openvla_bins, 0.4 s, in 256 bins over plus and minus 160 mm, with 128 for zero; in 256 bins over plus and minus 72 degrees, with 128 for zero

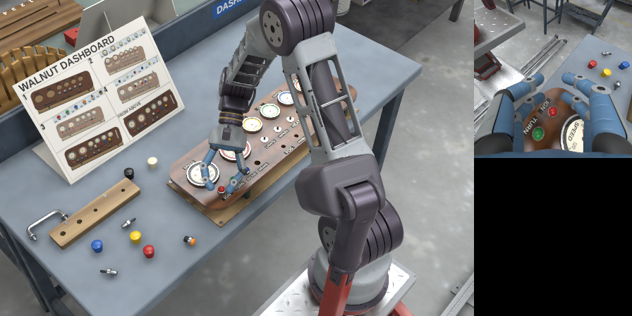R -40 68 1367, -16 99 -3, -99 -16 2, 27, tips 19 -21 146, 18 22 147, -18 21 147, -18 -22 147. Base. Camera 1184, 0 -67 -74

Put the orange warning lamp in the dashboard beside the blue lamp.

111 155 114 162 94 96 54 128 128 128 128 128 128 128 128 128 128 128 128 128 128 128
